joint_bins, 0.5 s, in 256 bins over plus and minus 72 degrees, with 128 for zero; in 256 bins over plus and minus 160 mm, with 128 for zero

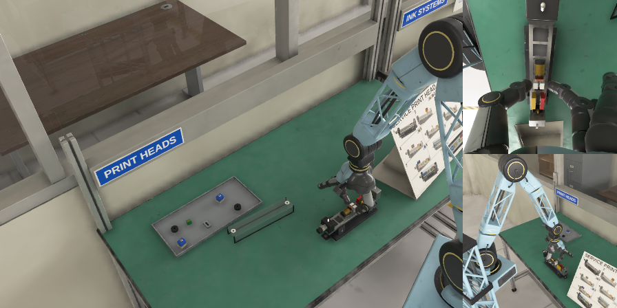R joints 35 22 7 136 -9 20 -1, 448 -216 75, 2 -2 -100, 95 -33 2, 28, tips 0 -27 175, 30 119 162, 0 25 178, -30 116 164. Torso joints 479. Base. Camera 107 789 1279, 47 -56 -68, -81 -57 -8

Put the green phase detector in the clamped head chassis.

127 120 136 124 128 138 118 36 128 131 127 128 129 127 128 123 126 128 132 123 128 128 128 128
